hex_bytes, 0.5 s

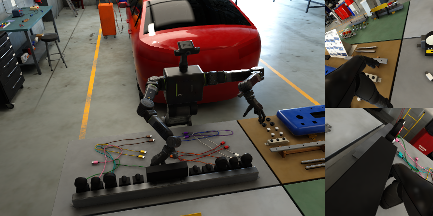R -60 1144 1032, 2 99 -13, -97 -1 -23, 24, tips 15 27 124, 24 66 126, 6 66 125, -10 40 66, -21 39 60. L 563 976 1331, -9 99 -10, -75 0 66, 96, tips 15 12 123, 24 -105 124, 6 -106 125, -10 -40 66, -21 -39 60. Base. Camera 1191, -2 55 84, 100 3 0

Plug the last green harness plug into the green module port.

67C7F07E67FB8078C1C09800800800800800800800800800800800800800800800800800800800800800000800800800800800800800800800800800800800800800800800800
